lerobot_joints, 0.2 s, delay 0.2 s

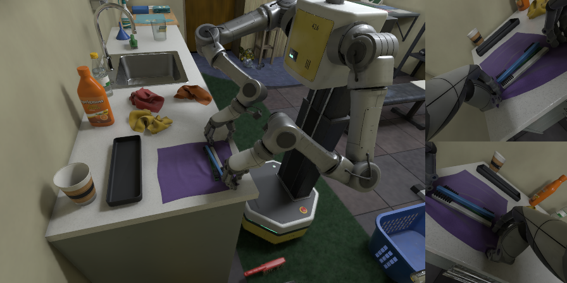R joints 79 12 -97 111 38 -96 127, 500 136 932, 2 0 -100, 100 -10 2, 44, tips 14 21 134, 25 81 135, 7 80 135, -11 81 131. L joints 2 31 -6 132 24 -88 19, 512 340 931, 2 0 -100, -99 12 -2, 0, tips 19 -51 131, 25 -63 135, 6 -59 134, -11 -57 131. Torso joints 792. Base. Camera 727 755 1505, -23 -72 -66, -96 28 3
{"right_j1.pos": 79.2, "right_j2.pos": 12.2, "right_j3.pos": -97.4, "right_j4.pos": 111.2, "right_j5.pos": 38.5, "right_j6.pos": -95.5, "right_j7.pos": 127.5, "right_grip.pos": 42, "right_thumb_x.pos": 13.7, "right_thumb_y.pos": 20.5, "right_thumb_z.pos": 133.6, "right_index_x.pos": 24.6, "right_index_y.pos": 80.5, "right_index_z.pos": 135.2, "right_middle_x.pos": 6.6, "right_middle_y.pos": 80.1, "right_middle_z.pos": 135.3, "right_ring_x.pos": -11.2, "right_ring_y.pos": 80.8, "right_ring_z.pos": 131.3, "left_j1.pos": 2.1, "left_j2.pos": 31.1, "left_j3.pos": -5.5, "left_j4.pos": 131.6, "left_j5.pos": 24.1, "left_j6.pos": -87.9, "left_j7.pos": 18.9, "left_grip.pos": 0, "left_thumb_x.pos": 18.8, "left_thumb_y.pos": -50.5, "left_thumb_z.pos": 131.4, "left_index_x.pos": 24.9, "left_index_y.pos": -63.2, "left_index_z.pos": 135.3, "left_middle_x.pos": 5.7, "left_middle_y.pos": -59.3, "left_middle_z.pos": 134.1, "left_ring_x.pos": -10.9, "left_ring_y.pos": -56.7, "left_ring_z.pos": 131.3, "t1.pos": 791.9, "forward.pos": 0.0, "left.pos": 0.0, "turn_left.pos": 0.0}

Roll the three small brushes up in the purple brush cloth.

{"right_j1.pos": 78.9, "right_j2.pos": 12.0, "right_j3.pos": -97.8, "right_j4.pos": 110.5, "right_j5.pos": 38.1, "right_j6.pos": -95.0, "right_j7.pos": 127.3, "right_grip.pos": 36, "right_thumb_x.pos": 13.7, "right_thumb_y.pos": 27.3, "right_thumb_z.pos": 133.5, "right_index_x.pos": 24.6, "right_index_y.pos": 77.5, "right_index_z.pos": 135.2, "right_middle_x.pos": 6.5, "right_middle_y.pos": 77.8, "right_middle_z.pos": 135.0, "right_ring_x.pos": -11.2, "right_ring_y.pos": 74.8, "right_ring_z.pos": 131.3, "left_j1.pos": 2.1, "left_j2.pos": 31.0, "left_j3.pos": -5.8, "left_j4.pos": 131.0, "left_j5.pos": 24.0, "left_j6.pos": -87.7, "left_j7.pos": 18.8, "left_grip.pos": 0, "left_thumb_x.pos": 20.8, "left_thumb_y.pos": -74.5, "left_thumb_z.pos": 118.4, "left_index_x.pos": 21.8, "left_index_y.pos": -44.4, "left_index_z.pos": 127.8, "left_middle_x.pos": 6.0, "left_middle_y.pos": -52.6, "left_middle_z.pos": 130.7, "left_ring_x.pos": -10.9, "left_ring_y.pos": -56.6, "left_ring_z.pos": 131.3, "t1.pos": 791.4, "forward.pos": 0.0, "left.pos": 0.0, "turn_left.pos": 0.0}
